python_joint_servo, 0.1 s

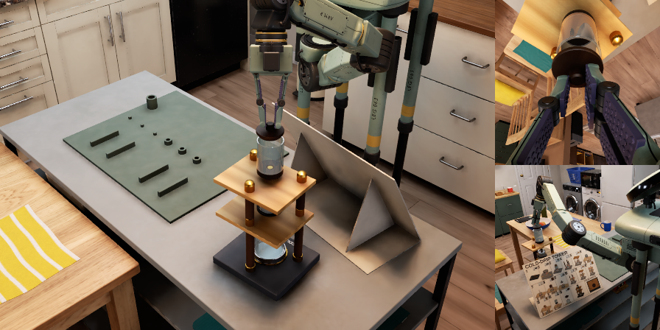R joints -61 122 66 68 85 109 128, 760 227 1205, 29 23 -93, -63 78 0, 17. Torso joints 614. Base. Camera 1573 860 1828, -62 -53 -58, -65 76 -1
arm.servo_j([-1.073, 2.123, 1.145, 1.195, 1.485, 1.897, 2.240])
arm.gripper.move(0.017)
torso.move(0.614)
base.move(0.000, 0.000, 0.000)

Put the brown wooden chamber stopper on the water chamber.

arm.servo_j([-1.073, 2.126, 1.148, 1.194, 1.486, 1.903, 2.246])
arm.gripper.move(0.009)
